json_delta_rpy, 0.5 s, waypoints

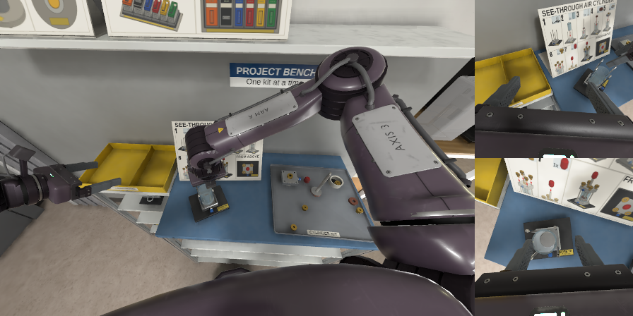R 473 35 192, 38 7 -92, 19 -98 0, 69. L 477 332 309, 61 -54 -57, -67 -75 0, 110. Base. Camera 131 -10 704, 64 -13 -76, -19 -98 0

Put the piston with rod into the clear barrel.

{"right": {"position": {"x": -11.1, "y": -188.8, "z": 11.1}, "rotation": {"roll": 0.7, "pitch": -5.8, "yaw": -13.4}, "grip": 0.36}, "left": {"position": {"x": 0.0, "y": -0.9, "z": 0.3}, "rotation": {"roll": 0.1, "pitch": 0.0, "yaw": 0.0}}}
